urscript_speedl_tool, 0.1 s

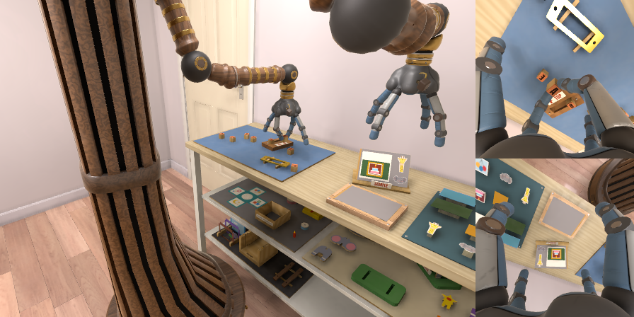R 478 254 763, 0 100 0, -43 0 91, 195, tips 0 -110 179, 109 0 179, 0 109 179, -109 0 179. L 218 437 1213, 0 100 0, -75 0 -67, 20, tips 0 20 178, 123 0 174, 0 -20 179, -122 0 174. Base. Camera 539, 0 42 91, 100 1 0

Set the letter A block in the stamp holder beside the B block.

speedl(in_tool([0.000, 0.000, 0.000, 0.00, 0.00, 0.00]), a=5) # right
rq_move(0) # right
set_thumb([0.000, 0.000, 0.000]) # right
set_index([0.000, 0.000, 0.000]) # right
set_middle([0.000, 0.000, 0.000]) # right
set_ring([0.000, 0.000, 0.000]) # right
speedl(in_tool([-0.101, -0.082, 0.002, 0.01, -0.03, -1.60]), a=5) # left
rq_move(248) # left
set_thumb([0.000, 0.000, 0.000]) # left
set_index([-0.010, 0.000, 0.004]) # left
set_middle([0.000, 0.000, 0.000]) # left
set_ring([0.000, 0.000, 0.000]) # left
set_base([0.000, 0.000, 0.00])
